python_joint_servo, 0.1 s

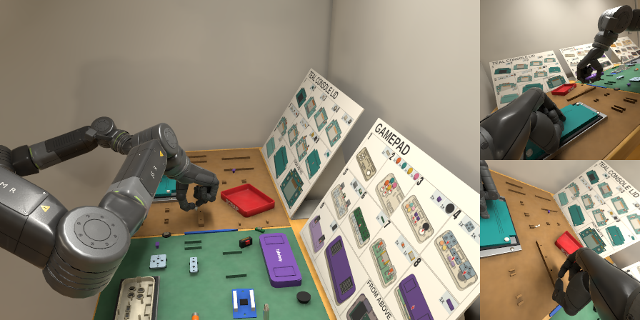R joints 55 28 -67 101 35 -71 43, 498 -46 32, 0 0 -100, 92 38 0, 0, tips 17 35 107, 19 54 108, 6 45 62, -10 43 56, -22 42 51. L joints 3 21 2 103 79 -57 -33, 446 160 25, 18 -63 -76, -77 39 -51, 0, tips 21 -44 80, 17 -50 125, 6 -43 74, -10 -40 66, -22 -39 60. Torso joints 332. Base. Camera 279 -889 538, 33 85 -41, 93 -36 -1
right.servo_j([0.954, 0.492, -1.169, 1.761, 0.607, -1.240, 0.758])
right.gripper.move(0.000)
right.move_thumb(0.017, 0.035, 0.107)
right.move_index(0.019, 0.054, 0.108)
right.move_middle(0.006, 0.045, 0.062)
right.move_ring(-0.010, 0.043, 0.056)
right.move_little(-0.022, 0.042, 0.051)
left.servo_j([0.044, 0.366, 0.036, 1.803, 1.377, -0.994, -0.579])
left.gripper.move(0.000)
left.move_thumb(0.021, -0.044, 0.080)
left.move_index(0.017, -0.050, 0.125)
left.move_middle(0.006, -0.043, 0.074)
left.move_ring(-0.010, -0.040, 0.066)
left.move_little(-0.022, -0.039, 0.060)
torso.move(0.332)
base.move(0.000, 0.000, 0.000)

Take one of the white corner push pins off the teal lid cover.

right.servo_j([0.941, 0.516, -1.164, 1.734, 0.616, -1.197, 0.727])
right.gripper.move(0.001)
right.move_thumb(0.018, 0.040, 0.103)
right.move_index(0.020, 0.048, 0.105)
right.move_middle(0.006, 0.045, 0.063)
right.move_little(-0.021, 0.042, 0.051)
left.servo_j([0.044, 0.365, 0.032, 1.797, 1.372, -0.994, -0.581])
left.move_thumb(0.021, -0.044, 0.081)
left.move_index(0.016, -0.055, 0.125)
